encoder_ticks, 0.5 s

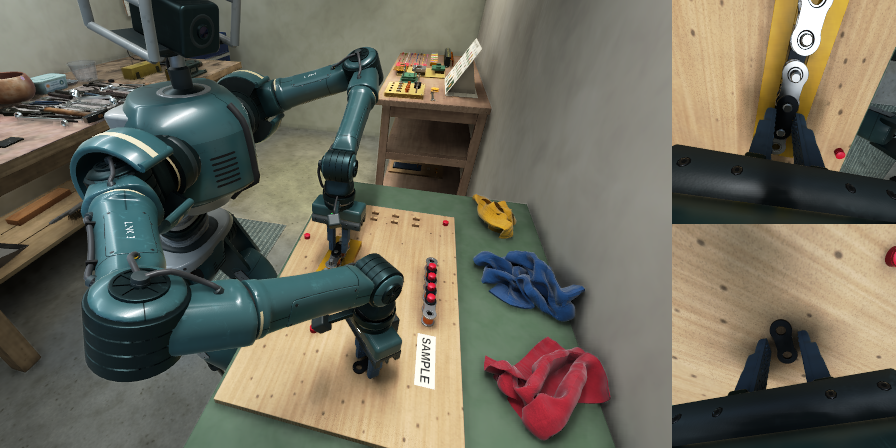R joints 97 50 -113 100 -88 72 10, 467 -253 877, 0 0 -100, -63 78 0, 33. L joints 110 11 -114 110 -77 65 -3, 352 -5 925, 0 0 -100, -99 10 0, 20. Torso joints 383. Base. Camera 492 -609 1444, -19 78 -59, 97 24 1
3153,2614,763,3181,1043,2870,2157,33,3299,2170,749,3301,1168,2791,2009,20,383,0,0,2048

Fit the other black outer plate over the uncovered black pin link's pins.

3152,2614,763,3180,1043,2869,2155,0,3292,2168,744,3300,1160,2784,2012,35,383,0,0,2048
